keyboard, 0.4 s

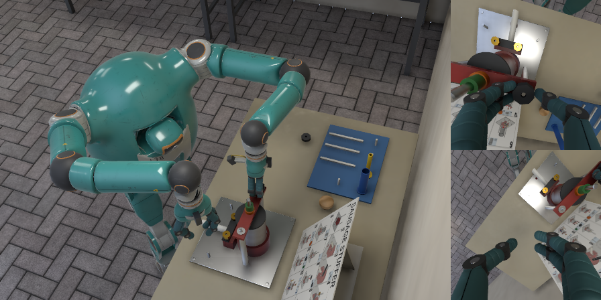R -175 1112 658, -1 100 1, 93 0 37, 27, tips 0 -22 145, 12 22 147, -12 21 147. L -20 1242 882, 0 100 0, 20 0 98, 30, tips 0 22 145, 12 -24 147, -12 -26 147. Base. Camera 1463, -7 77 63, 100 10 0

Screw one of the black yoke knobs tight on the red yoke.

L> a3 q44 z3 index 0 -1 0
